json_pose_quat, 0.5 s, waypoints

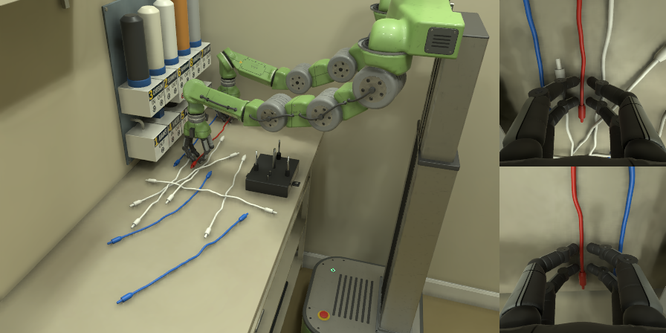R 667 -281 835, 0 0 -100, 100 -3 0, 11, tips 18 -13 146, 18 14 146, -18 14 146, -18 -13 147. L 667 52 835, 0 0 -100, -100 3 0, 10, tips 18 13 147, 18 -13 146, -18 -13 147, -18 13 147. Base. Camera 86 1355 1691, 24 -81 -54, -96 -29 1
{"right": {"position": [0.667, -0.281, 0.835], "rotation": [0.001, -0.716, -0.698, -0.001], "gripper": 0.011, "thumb": [0.018, -0.013, 0.146], "index": [0.018, 0.014, 0.146], "middle": [-0.018, 0.014, 0.146], "ring": [-0.018, -0.013, 0.147]}, "left": {"position": [0.667, 0.052, 0.835], "rotation": [0.000, 0.695, -0.719, 0.000], "gripper": 0.010, "thumb": [0.018, 0.013, 0.147], "index": [0.018, -0.013, 0.146], "middle": [-0.018, -0.013, 0.147], "ring": [-0.018, 0.013, 0.147]}, "base": [0.000, 0.000, 0.000]}

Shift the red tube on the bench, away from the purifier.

{"right": {"position": [0.666, -0.281, 0.832], "rotation": [-0.001, -0.716, -0.698, -0.002], "gripper": 0.010, "thumb": [0.018, -0.012, 0.146], "index": [0.018, 0.013, 0.146], "middle": [-0.018, 0.013, 0.146], "ring": [-0.018, -0.012, 0.147]}, "left": {"position": [0.666, 0.053, 0.831], "rotation": [0.000, 0.695, -0.719, 0.001], "thumb": [0.018, 0.012, 0.147], "index": [0.018, -0.012, 0.146], "ring": [-0.018, 0.012, 0.146]}}
